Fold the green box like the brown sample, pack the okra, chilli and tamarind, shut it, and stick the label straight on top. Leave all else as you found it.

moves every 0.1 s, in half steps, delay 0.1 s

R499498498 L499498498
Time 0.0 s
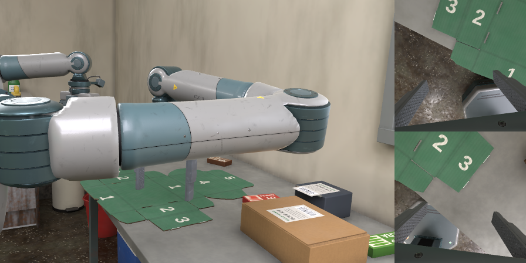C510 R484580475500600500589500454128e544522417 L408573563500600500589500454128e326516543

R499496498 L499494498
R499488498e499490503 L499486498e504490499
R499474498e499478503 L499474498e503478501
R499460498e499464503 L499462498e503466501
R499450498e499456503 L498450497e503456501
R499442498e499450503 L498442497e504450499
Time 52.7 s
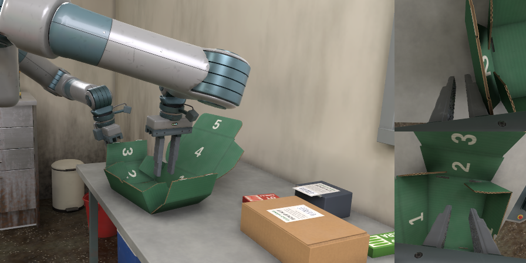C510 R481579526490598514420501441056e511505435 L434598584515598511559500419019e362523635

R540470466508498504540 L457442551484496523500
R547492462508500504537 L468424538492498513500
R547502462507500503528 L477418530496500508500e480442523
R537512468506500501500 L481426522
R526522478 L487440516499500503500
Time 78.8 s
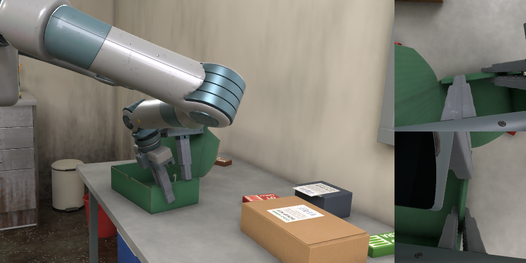C510 R485599516530593523560500420009e508515431 L497586526516597479420500440000e425512597

L497532502
L497540502
L497544502
R498500501500500500500 L498544501
hold
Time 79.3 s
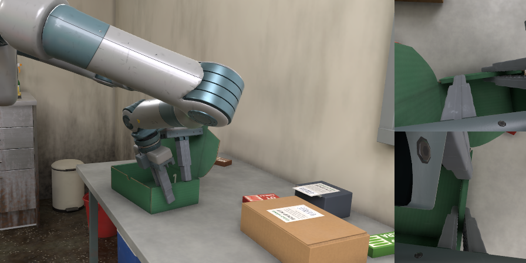C510 R485599516530593523560500420010e508514431 L497587526516596478420500440000e424513597

hold
L498544501
L498550501
hold
hold
L498518501
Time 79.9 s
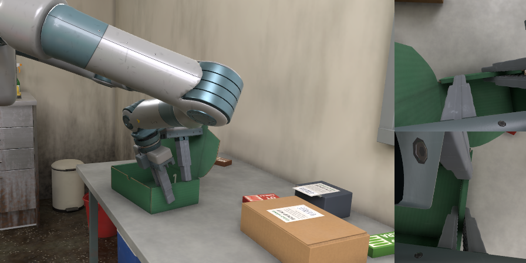C510 R485599516530593523560500420010e508514431 L497587526517596478420500440000e424513597

R498498501500500500517 L497486502e505480504
R498496501 L489456512504500502500e503466515
R498490501500500500504 L475430527507500503510e497450528
R493470500 L442428553513500508507e490446538
R493452500497500502500 L415446578521500517500e479444548
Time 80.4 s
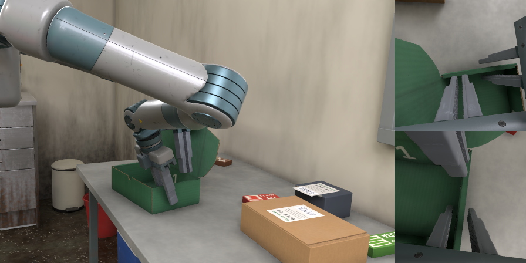C510 R486598516529593523560500420030e508514431 L493578531514597482420500440004e424505602

R496436501492500510500 L402468595525500519506e473452549
R501426502485500517500 L399482601526500521512e465460552
R504418499482500524500 L398484602520500515500e450468562
R509412496480504528508 L395478602513500513506e434470573
R524402479483514526500 L393470598
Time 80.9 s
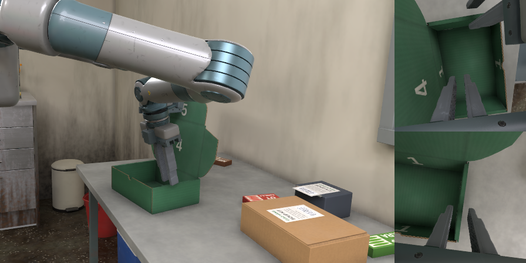C510 R486581516516598513560500420038e512500433 L471572553502600499420501440022e413496616

R540394456489526519509 L391466597502500503505
R555396434498538511500 L394464597501500502500
R566404422503548501513 L397464598501500502505
R575412421502556492500 L400462598
R582414425496562483515 L401460600499500503505e370466565
